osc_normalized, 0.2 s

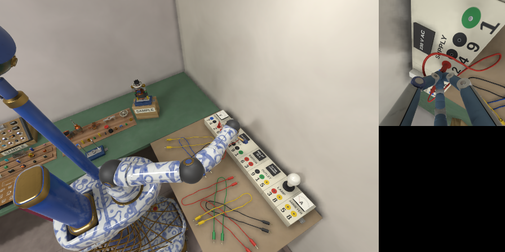R 696 33 108, 28 35 -89, -96 19 -23, 0, tips 0 -6 148, 2 5 148, -9 0 147. Base. Camera 232 -505 1052, 24 60 -76, 88 -47 -10

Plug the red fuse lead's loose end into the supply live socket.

[0.004, 0.005, -0.037, 0.000, 0.000, 0.000, 1.00, 0.000, 0.000, 0.000, 0.000, 0.000, 0.000, 0.000, 0.000, 0.000, 0.000, 0.000, 0.000]
